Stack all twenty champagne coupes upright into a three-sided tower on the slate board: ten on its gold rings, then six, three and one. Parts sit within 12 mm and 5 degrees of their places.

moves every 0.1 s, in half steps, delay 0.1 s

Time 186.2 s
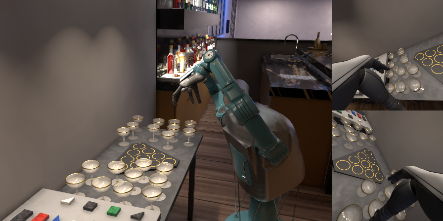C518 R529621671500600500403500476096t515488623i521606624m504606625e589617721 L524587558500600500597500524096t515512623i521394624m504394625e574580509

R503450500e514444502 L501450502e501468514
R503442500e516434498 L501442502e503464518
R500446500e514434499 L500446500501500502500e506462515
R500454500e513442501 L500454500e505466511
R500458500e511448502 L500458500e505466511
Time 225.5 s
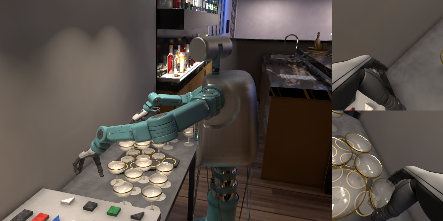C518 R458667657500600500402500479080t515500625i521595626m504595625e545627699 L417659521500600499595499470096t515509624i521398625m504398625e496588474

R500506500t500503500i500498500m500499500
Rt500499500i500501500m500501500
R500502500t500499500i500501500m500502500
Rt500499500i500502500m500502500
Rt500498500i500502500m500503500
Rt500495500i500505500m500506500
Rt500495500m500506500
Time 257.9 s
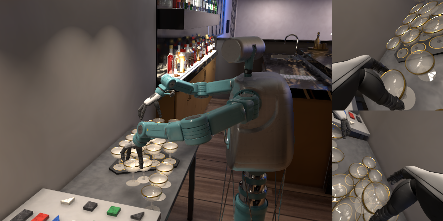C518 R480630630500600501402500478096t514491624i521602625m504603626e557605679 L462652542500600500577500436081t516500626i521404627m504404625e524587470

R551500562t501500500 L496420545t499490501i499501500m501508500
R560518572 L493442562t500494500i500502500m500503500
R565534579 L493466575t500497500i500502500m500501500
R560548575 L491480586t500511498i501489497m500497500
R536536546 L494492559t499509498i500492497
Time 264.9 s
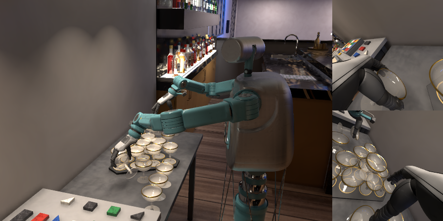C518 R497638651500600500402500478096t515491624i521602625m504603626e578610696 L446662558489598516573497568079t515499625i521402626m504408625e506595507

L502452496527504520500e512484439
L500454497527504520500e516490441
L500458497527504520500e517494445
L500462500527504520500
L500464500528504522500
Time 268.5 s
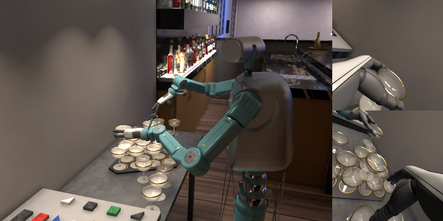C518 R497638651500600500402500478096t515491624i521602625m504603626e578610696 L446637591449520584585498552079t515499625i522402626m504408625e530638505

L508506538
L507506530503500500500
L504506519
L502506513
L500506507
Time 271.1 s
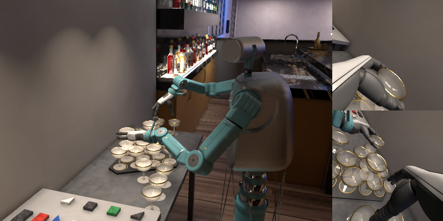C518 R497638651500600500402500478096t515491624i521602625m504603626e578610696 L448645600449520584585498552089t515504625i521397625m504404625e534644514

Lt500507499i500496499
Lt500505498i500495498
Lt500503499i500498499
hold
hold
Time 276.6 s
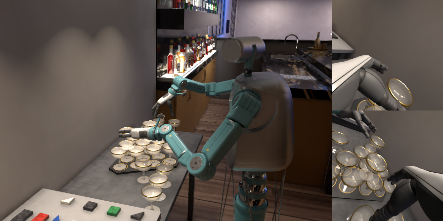C518 R497638651500600500402500478096t515491624i521602625m504603626e578610696 L456637585454531583588502548096t515513623i521395625m504394625e534638495

L539480434468514494500e491436410
L539484432466516495500t500497501i500502501m500503500
L541490430466516495500
L541492430468516494500t500497501
L541496430467514492500
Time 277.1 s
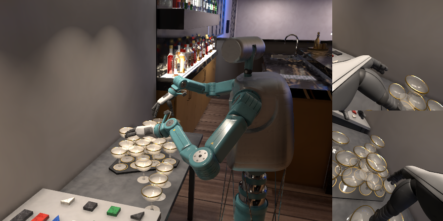C518 R497637651500600500402500478096t515491624i521602625m504603626e578610696 L468634567467557575594510534096t515510624i521397625m504397625e534620472

L541500430467514492500
L540504433468516494500
L539508434468516494500
L537514436466514495500
L535520440466514495500
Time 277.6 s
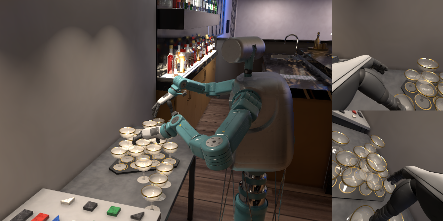C518 R497637651500600500402500478096t515491624i521602625m504603626e578610696 L478636550479577560597512519096t515509624i521398625m504397625e540604459

L534526445468514494500
L532530449467516492500
L528534454467516492500
L525538459468514494500
L520546466468514494500
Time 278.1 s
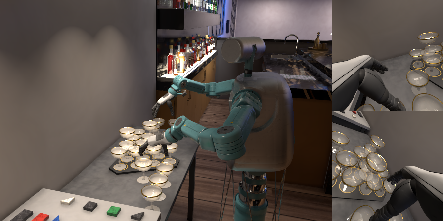C518 R497638651500600500402500478096t515491624i521602625m504603626e578610696 L488646534491594534600509500096t515509624i521398625m504397625e548591452

L517550473468514494500
L511550482466514495500
L508548491466514495500
L503540498471512494500
L500530500476510495500
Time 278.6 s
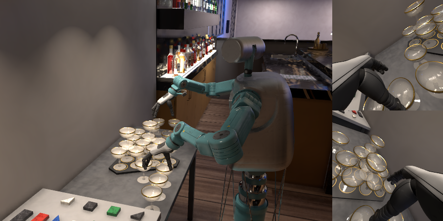C518 R497638651500600500402500478096t515491624i521602625m504603626e578610696 L491659529499600506599502486096t515509624i521398625m504397625e545599455

L501516502
hold
L500500500500500500500
hold
L498502501
L498514501
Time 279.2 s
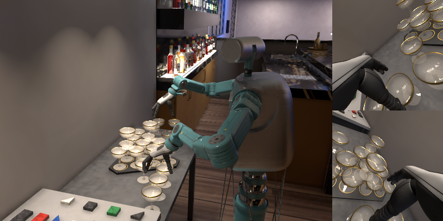C518 R497637651500600500402500478096t515491624i521602625m504603626e578610696 L491661529500600500599500483096t515509624i521398625m504397625e543601457

L499528498
L500536500
L500538500t500497500i500503500m500503500
L500532500t500495500i500508500m500508500e498508504
L502524499t500495500i500505500m500510500
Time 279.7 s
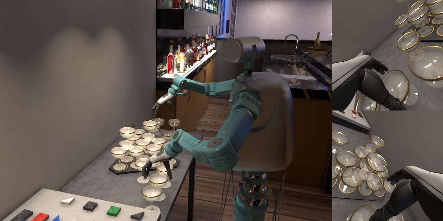C518 R497637651500600500402500478096t515491624i521602625m504603626e578610696 L491669528500600500599500483089t515506624i521402626m504400625e543605458

L500514500t500495500i500504500m500505500
L500510500t500494500i500499500m500503500
L500504500t500495501i500503500m500501500
Lt500491502i500507501m500503500
Lt500487502i500510501m500504500
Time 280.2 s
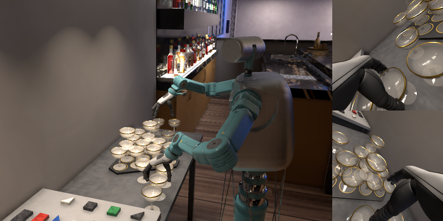C518 R497638651500600500402500478096t515491624i521602625m504603626e578610696 L491671529500600500599500483082t515502625i521405625m504405625e543605458

hold
L500500500t500487501i500509501m500505500
R501504502 L500490500
R505512504 L500474500
R510528510 L498450501
R516546515 L498432504500502500500
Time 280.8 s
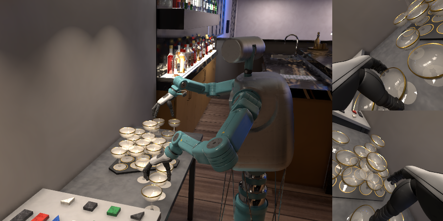C518 R498639651500600500402500478096t515491624i521602625m504603626e580611697 L491668529500600500599500483080t515501625i521405626m504406625e543603457

R521562522 L495412514
R525572524 L491398524500504500500
R522570523 L486396538500506500500
R519558519 L481402551500508500500
R512542513 L475410563500508500500e431512558
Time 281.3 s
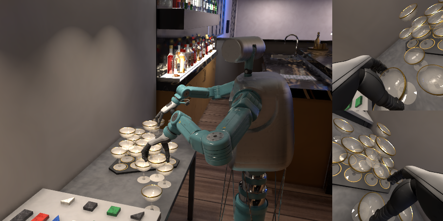C518 R503656657500600500402500478096t515491624i521602625m504603626e590616699 L489643535500600500598500480080t515501625i521405626m504406625e536601462

R508526507 L470418574500510500500
R502512503 L467428584500512500500
L466438589500512500500
R500500500500498500500 L464446593500510500500
L462454597498510501500
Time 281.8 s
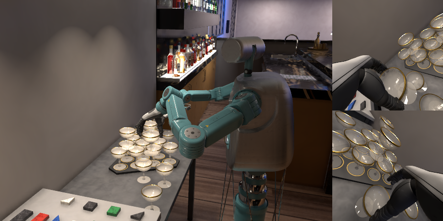C518 R505661658500600500402500478096t515491624i521602625m504603626e591617699 L480623556501600500596500470080t515501625i521405626m504406625e516602485

L462460600500510503500
L462466600501510502500
L460470601501510502500
L460472604501510502500
L460476604501512502500e484466593
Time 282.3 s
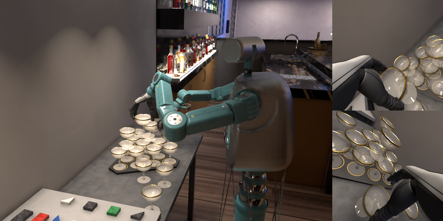C518 R505661658500600500403500477096t515491624i521602625m504603626e591617699 L470614583500600499592499462080t515501625i521405626m504406625e506597512

L458480605501512502500
L458484605501510502500t501488501i499510501
L458492605501510502500
L461504596503510500500
L466518582504508502500
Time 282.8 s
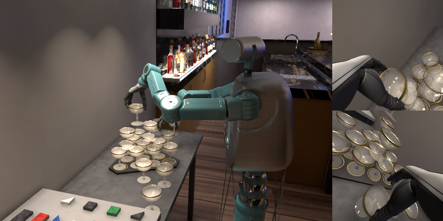C518 R505661658500600500403500477096t515491624i521602625m504603626e591617699 L459610611501600499588499452080t515501625i521405626m504406625e507588540

L474532559502506503500
L483546537501504502500
L489564518501504502500
L495578506501504502500
L499578498
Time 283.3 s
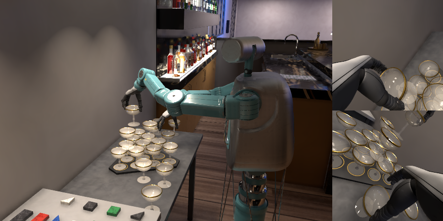C518 R505661658500600500403500477096t515491624i521602625m504603626e591617699 L454622623500600499585499448080t515501625i521405626m504406625e510592549

L499570498
L500552500
L500534500
L500516500
L499506498500502500500
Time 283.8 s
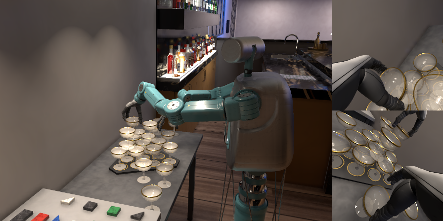C518 R505661658500600500403500477096t515491624i521602625m504603626e591617699 L454636623500600500585500447080t515501625i521405626m504406625e511599547

hold
hold
R500514500 L502508499
R502530499500502500500 L503520498e498506491
R502538499 L503524498
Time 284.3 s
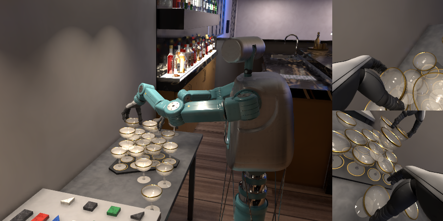C518 R505663658500600500403500477096t515491624i521602625m504603626e592618699 L454638623500600500584500446080t515501625i521405626m504406625e511600546

R500536500t500504501i500498500m500498500 L503518498500502500500
R500532500t500507501i500492500m500492500 L502512499
R500524500t500506500i500495500m500490500 L500508500t500491501i500507501m500504500
R500514500i500496500m500496500 L500506500t500497500i500502500m500501500
R500508500t500499500i500501500m500501500 L502504499t500501500i500499500m500499500
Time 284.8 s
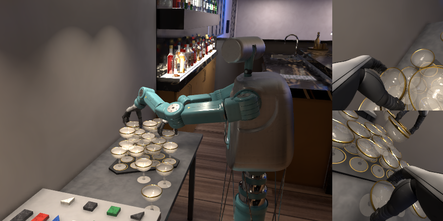C518 R505671658500600500402500478084t516497624i521596626m504596626e593621698 L455642622500600500584500446081t515501625i521405626m504406625e511602546

Rt500504501i500497500m500499500 Lt500501500i500499500m500498500
Rt500510502i500494501m500497500 L500500500t500501500i500498500m500498500
Rt500514502i500491501m500494500 Lt500502500i500498500m500497500
R500500500t500513501 Lt500505500i500495500m500493500
Rt500511501i499491501 Lt500505499i500495500
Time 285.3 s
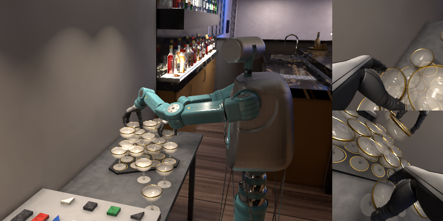C518 R505671658500600500402500478081t515499625i521594626m504596626e593621697 L455642622500600500584500446086t515504624i521402625m504403625e511602546

Lt500503500
hold
R500492500 L500492500
R500478500 L500480500
R499458498 L500460497
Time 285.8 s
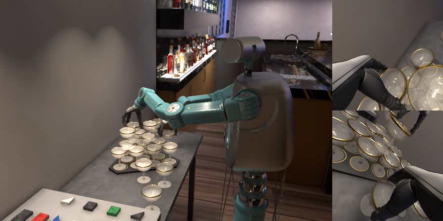C518 R505670658500600500402500478080t516500625i521594626m504595626e592621698 L455641622500600500584500446096t515509624i521397625m504397625e511601546

R501442494500498500500 L501446494
R506424481500496500500 L504446482
R512414466500492500500e483466510 L510454466499502498500
R520414446500486500500 L513466441499508498500
R525422429500480500500 L520478419500514500500
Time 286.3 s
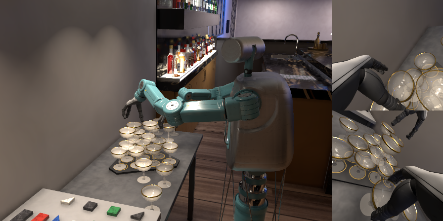C518 R506652653500600500403500474080t516500625i521594626m504595626e589614700 L456629617500600500583499445096t515509624i521397625m504397625e507598538

R526436417500476500500 L523496403500522500500
R524446408499474498500 L526508397499530498500e498522382
R518456403499474498500 L526516397499536498500
R507464401500474500500 L526522397499538498500
R487470405500476500500 L526526397499538498500
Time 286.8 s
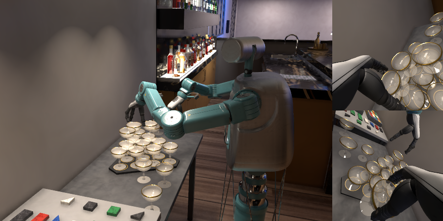C518 R512637629500600500412500453080t516500625i521594626m504595626e575612693 L463629591499600499567500426096t515509624i521397625m504397625e508604508

R469476414500476500500 L526528397499540498500
R446480426500476500500 L525530399500540497500
R424480437500476500500 L524532401502538499500
R407482451500476500500 L524534401500538500500
R401484463498476501500 L524534401499538498500
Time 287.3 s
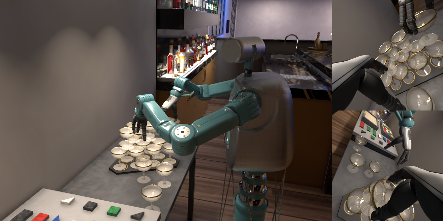C518 R499631609501600500425501434080t516500625i521594626m504595626e556608676 L469637564499600500537500407096t515509624i521397625m504397625e518607483

R401492473498480501500 L524534401499538498500
R407500481498484501500 L524534401499538498500
R423514487500488503500 L524536401499538498500
R445526493 L525534402500538500500
R467530499501498502500 L525534402500538500500
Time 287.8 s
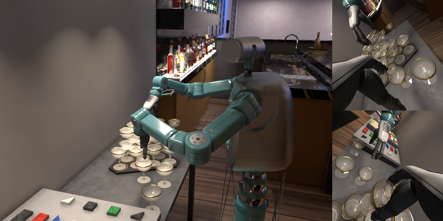C518 R476632603501600500436500423080t516500625i521594626m504595626e546603660 L476646537499600500503500400096t515509624i521397625m504397625e530606469

R486526501 L525536402500538500500e529484469
R496518501 L523538403499532498500
Rt499511501i500492501m501495500 L523538406499526498500
L520536419498518501500
L516530434498510501500
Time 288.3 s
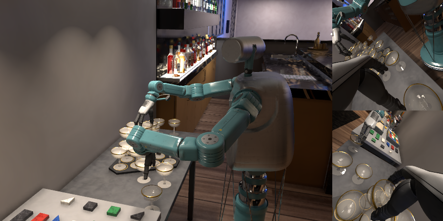C518 R473637602500600500436500423080t515500625i521594626m504595626e546604658 L482656512500600500474500403096t515509624i521397625m504397625e538603461

L510524456
L505520474
L502512489
L502504496
L500500500500502500500
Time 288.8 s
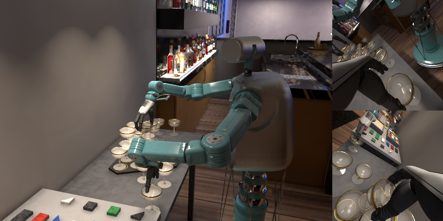C518 R473636603500600500436500423080t515500625i521594626m504595626e546604658 L484661503499600500471500404096t515509624i521397625m504397625e540602459

hold
hold
R498510501 L501514502
R498520504500502500500 L501530502
R500524503 L500538500
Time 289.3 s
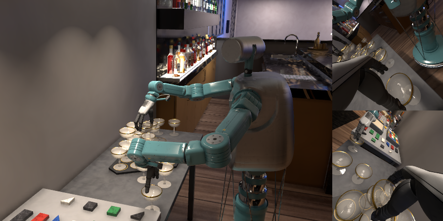C518 R473638603500600500436500423080t515500625i521594626m504595626e546605658 L485663503499600500470500404096t515509624i521397625m504397625e540603460

R500522503500502500500 L498538501t500496500i500501500m500503500
R500516503 L500530500t500494500i500507500m500508500
R500510503t500508501i499494501m500496500 L500524500t500494500i500510500m500510500
R500506500t500503500i500498500m500499500 L500516500t500495500i500504500m500505500
Rt500499500i500501500m500501500 L500508500i500499500m500499500
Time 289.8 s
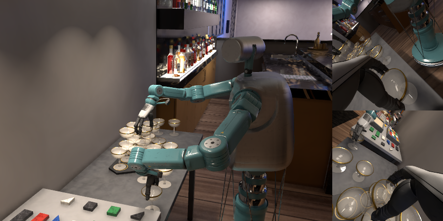C518 R473642603500600500435500424081t515499625i521594626m504595626e547607658 L484671504499600500470500404083t515503624i521405625m504405625e539607461

Rt500499500m500502500 Lt500492501i500502501m501500500
Rt500499500i500502500m500502500 Lt500488502i500507501m500503500
Rt500498500i500502500m500503500 Lt500487501i500509501m500505500
Ri500503500 Lt500487501i499510501m500506500
hold
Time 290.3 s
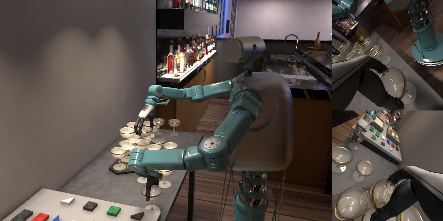C518 R473643603500600500435500424087t515496625i522597626m504599626e547607658 L484671504499600500470500404080t515500625i521404626m504405625e539607461

R500490500t500499500i500502500m500502500 L500490500
R500476500t500497500i500503500m500503500 L500474500
R501458502t500496500i500503500m500503500 L501452504
R504446505 L501434514
R507446520i499501500 L503422538
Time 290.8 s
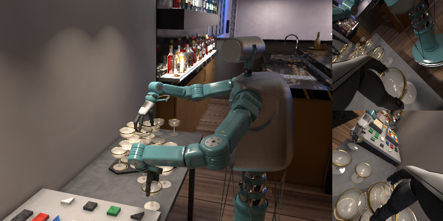C518 R473635604500600500435500424095t515492624i522601626m504602626e546603659 L484662505499600500471500404080t515500625i521405626m504405625e539603460

R513454535500502500500e506478535 L507418560
R521466559 L508426578e480488510
R531478579500502500500 L509436593
R536492590500504500500 L509446600
R539504598500506500500 L510452605
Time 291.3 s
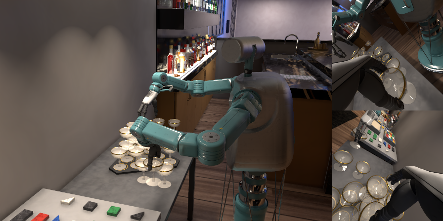C518 R479627620499600500433500425096t515491624i521603625m504603626e552602673 L487644526499600499470499404080t515500625i521405626m504405625e534602464

R539512600499506498500 L511458606
R539518600499508498500 L509464607
R538520599500508500500 L510468609
R538524599502506499500 L510472609
R539526598502508499500 L510474609e452502573
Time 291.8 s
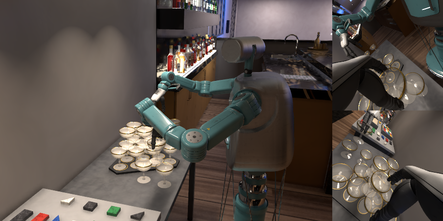C518 R490631647499600500429500430096t515491624i521603625m504603626e568606690 L489634555499600499470499404080t515500625i521405626m504405625e521606480

R538528596499508498500 L510476612
R538530596500508500500e564500543 L510476612
R537530597500508500500 L512480611
R538530596502506499500 L512484611
R538532596502506499500 L510490612
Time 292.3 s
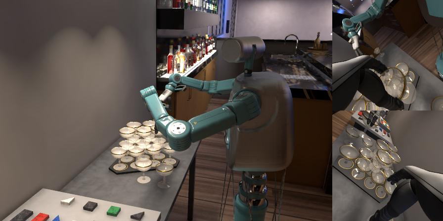C518 R500639673500600500424500435096t515491624i521603625m504603626e585607701 L492629585500600499470499404080t515500625i521405626m504405625e510606503

R538534596500508500500 L510498609
R537536594500508500500 L510508602
R537536594500508500500 L508522578
R536538593500506500500 L505532554
R535540588502506499500 L503534528
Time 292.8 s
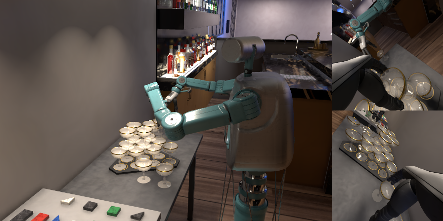C518 R510649698499600500420499440096t515491624i521603625m504603626e597608705 L494633608500600499470499404080t515500625i521405626m504405625e508606523

R533542582 L501528512
R528542569500502500500 L500516503
R521540552500502500500
R511532532
R505524514
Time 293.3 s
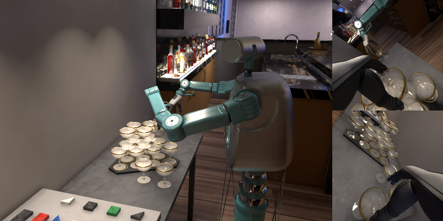C518 R516659715500600500418499442096t515491624i521603625m504603626e600610705 L494637610499600500470500404080t515500625i521405626m504405625e508608524

R502512503
R500504500
hold
hold
R499514498 L498510501t501487501
R499528498 L497520502
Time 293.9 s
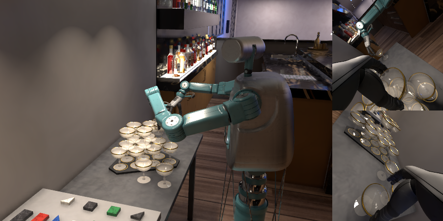C518 R516662715500600500418500442096t515491624i521603625m504603626e599611705 L494637610499600500470500404080t515500625i521405626m504405625e509608524

R499538498 L497524502500498500500
R500536500t500506501i500497500m500498500 L497520500
R500532500t500508501i500494500m500492500 L499514498
R500522500m500490500e496502498 L500508500t501490501i500507501m500504500
R500514500t500505500i500495500m500496500 L498506501t500497500i500502500m500501500
